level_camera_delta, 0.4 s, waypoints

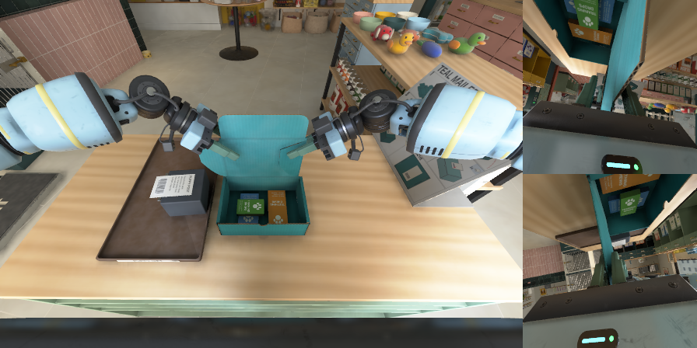R 80 356 370, -83 55 -2, 2 0 -100, 8. L -69 343 369, 76 65 0, 1 -1 100, 43. Base. Head 0 50. Camera 537, 0 77 64, 100 0 0

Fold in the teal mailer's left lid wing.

R500500500500501500498 L465509500500500503500 B500500500 E501500
